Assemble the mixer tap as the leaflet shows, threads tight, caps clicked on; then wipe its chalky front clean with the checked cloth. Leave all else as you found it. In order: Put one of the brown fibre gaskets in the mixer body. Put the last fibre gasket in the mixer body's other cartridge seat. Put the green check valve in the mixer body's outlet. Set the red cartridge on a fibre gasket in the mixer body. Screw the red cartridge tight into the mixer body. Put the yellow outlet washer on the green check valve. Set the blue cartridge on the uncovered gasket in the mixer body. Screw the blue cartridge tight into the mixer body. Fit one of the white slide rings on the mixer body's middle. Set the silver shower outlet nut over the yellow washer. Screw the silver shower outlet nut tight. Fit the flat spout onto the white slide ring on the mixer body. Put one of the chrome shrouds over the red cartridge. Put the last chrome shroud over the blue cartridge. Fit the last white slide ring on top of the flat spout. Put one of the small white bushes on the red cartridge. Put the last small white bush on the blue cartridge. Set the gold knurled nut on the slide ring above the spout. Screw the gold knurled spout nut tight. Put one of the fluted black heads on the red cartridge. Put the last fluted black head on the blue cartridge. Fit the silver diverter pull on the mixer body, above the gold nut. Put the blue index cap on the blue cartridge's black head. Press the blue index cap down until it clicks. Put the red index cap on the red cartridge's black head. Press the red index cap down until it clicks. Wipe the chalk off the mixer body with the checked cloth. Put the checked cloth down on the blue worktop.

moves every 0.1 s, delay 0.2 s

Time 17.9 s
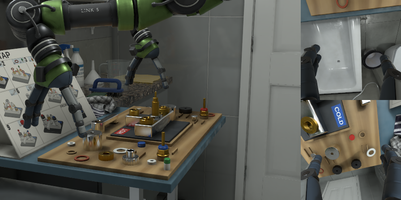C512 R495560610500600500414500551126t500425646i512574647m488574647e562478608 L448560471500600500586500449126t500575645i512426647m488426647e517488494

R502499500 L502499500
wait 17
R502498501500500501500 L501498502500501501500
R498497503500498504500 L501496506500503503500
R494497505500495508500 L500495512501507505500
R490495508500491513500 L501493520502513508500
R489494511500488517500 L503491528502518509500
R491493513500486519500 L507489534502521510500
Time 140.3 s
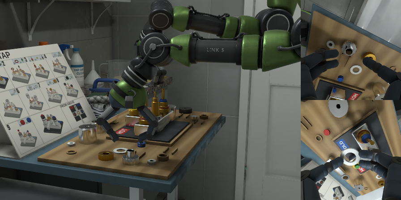C512 R497557583503600495566494425029t500477629i512523631m488523631e592509580 L486577498500600500400500500047t500532630i512468631m488469630e586511474

R513503456503504502500
R508518473
R504526488
R502524496
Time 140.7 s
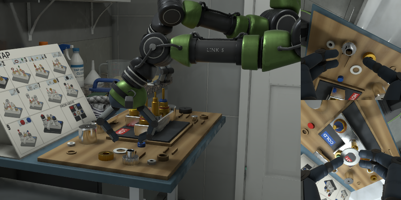C512 R502554565500600500563500422029t500477629i512523631m488523631e595510575 L486577498500600500400500500047t500532630i512468631m488469630e586511474

R501516499
hold
hold
hold
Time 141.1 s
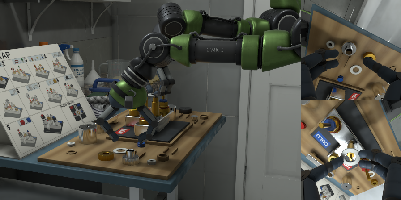C512 R502561563500600500562500422029t500477629i512523631m488523631e595510575 L486577498500600500400500500047t500532630i512468631m488469630e586511474

R502500500
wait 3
R501499501
hold
hold
R501501501500500498500 L502503500500502500500t500499500i500501500m500501500
R501503501500500496500 L503507500500505500500
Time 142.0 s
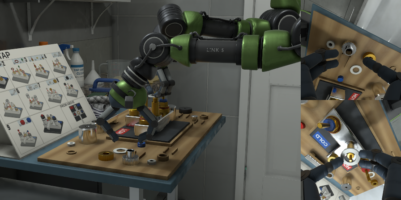C512 R502562563500600500562500422029t500477629i512523631m488523631e596510575 L486577498500600500400500500047t500532630i512468631m488469630e586511474

R501505501499500494500 L504514499500507500500
R501505501499500493500 L503518499500507500500
R502507500 L503521499
R501507500 L502521500
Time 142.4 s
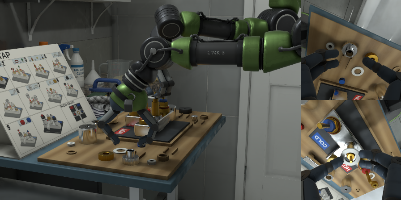C512 R502563563504600499562497422029t500477629i512523631m488523631e594509575 L486580498500600500400500506045t500532630i512469631m488469630e586511474

R501508500500500498500 L501520500
R501507500 L501518500t500496500i500504500m500504500
R501505500 L501513500t500488500i500512500m500512500
L501509500t500488500i500512500m500512500
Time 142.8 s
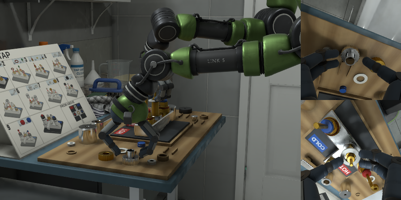C512 R502566563509600499562494422029t500477629i512523631m488523631e592509574 L487587497500600500400500508045t500531630i512469631m488469630e586511475

R502501501 Lt500498499i500501499m500501500
Lt500498497i500502498m500501498
Lt500496496i500503497m500503497
hold
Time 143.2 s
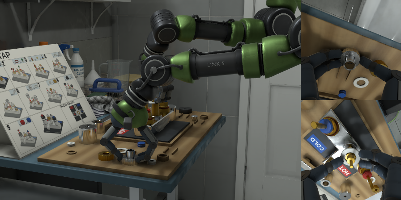C512 R502567563509600499562494422029t500477629i512523631m488523630e591509574 L487589497500600500400500508033t500525630i512475631m488475631e585511475

Li500504499m500503499
hold
R501503500 Lt500497499
R501509500
R501516500
R501521501
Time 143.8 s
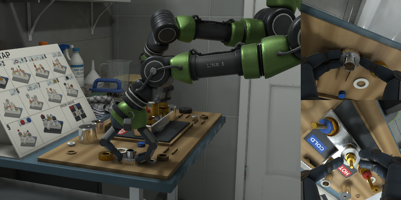C512 R502567563509600499562494422029t500477629i512523631m488523630e591509574 L487590497500600500400500508032t500524628i512475630m488475630e585511475

R501522501
R501519501
R501513500500501501500t500503499i500498500m500498500 L501495500
Rt500499500i500499500m500499500 L501486501
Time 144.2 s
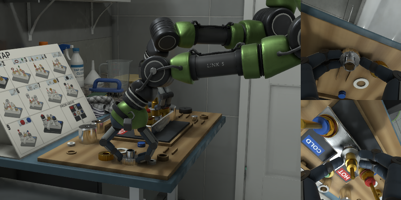C512 R502573563509600499562493422029t500477629i512523631m488523630e591509574 L487590497500600500400500508032t500524628i512475630m488475630e585511475

Rt500498500i500502500m500501500 L501474505500497500500
R502501500500501500500t500496500i500503499m500503499 L501463514500492500500
R502496501t500495501i500505500m500505500 L501460524500486500500
R502486501t500495501i500504500m500505500 L500463533500481501500
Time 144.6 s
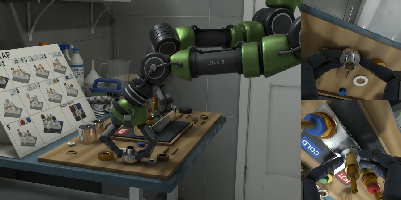C512 R502576563509600499561494421029t500477628i512523631m488523631e591509574 L487587498500600500400500508032t500524628i512475630m488475630e586511475

R501472502t500498500i500501500m500501500 L500469538500477501500
R501458503t500499500 L500473541500475500500
R502452513500500501500m500499500 L500475542500474500500
R503454528t500500501 L500475543500474500500
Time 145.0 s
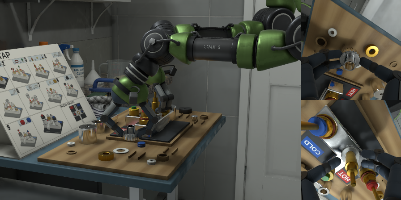C512 R502573564509600499561494421039t500472629i512528631m488528630e591509574 L486575506500600500401500490032t500524628i512475630m488475630e583511474

R504465545500500502500 L501475543500474500500
R505478558500500502500 L501475543500474500500
R506491565500500502500 L501475543500474500500
R506500567501500503500 L500475542500474500500
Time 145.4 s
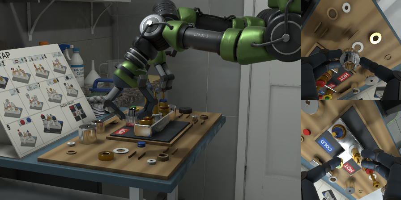C512 R503558570507600499561495421038t500472629i512527631m488527630e593509576 L486567520500600500407500462032t500524628i512475630m488475630e574512478

R505509567501500503500 L500476542500475500500
R505518565501500503500 L500479541500475500500t500496499i500504499m500504499
R505523564501500503500 L500485542500475499500
R506526562501500503500 L500494542500474499500
